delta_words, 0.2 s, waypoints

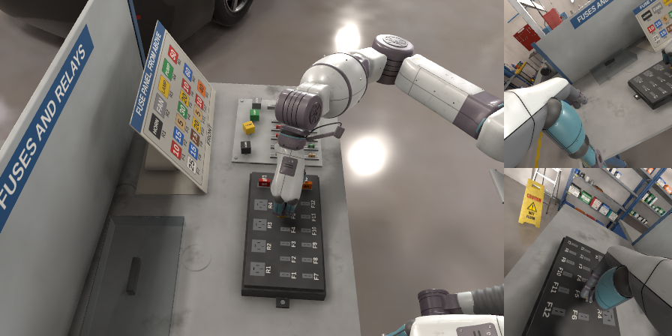R 95 844 557, -1 100 -4, -30 -4 -95, 0, tips 14 63 147, 29 57 152, 9 55 80. L 245 616 154, 0 100 0, 100 0 -4, 119, tips 22 14 152, 30 -130 154, 6 -130 154. Camera 905, 1 77 63, 100 -1 0

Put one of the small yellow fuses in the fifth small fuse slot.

R up 23 away 1 tipnear 1 open 17t504468505i500528504m500499513 L left 1 away 1
